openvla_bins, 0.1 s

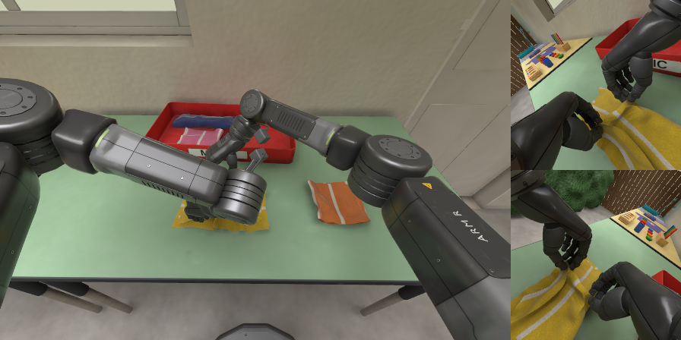R -89 31 584, 1 81 58, -97 15 -20, 0, tips 15 42 123, 21 56 125, 4 55 125, -13 52 122, -28 54 109. L -101 95 525, 4 53 85, 89 37 -27, 0, tips 16 -43 122, 21 -57 125, 4 -58 124, -13 -54 122, -28 -56 109. Base. Head 0 40. Camera 517, 0 -68 -73

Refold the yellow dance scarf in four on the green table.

127 130 129 128 127 127 1 128 128 128 128 128 128 128 128 128 128 128 128 128 128 128 129 130 129 128 128 128 1 128 128 128 128 128 128 128 128 128 128 128 128 128 128 128 128 128 128 128 128
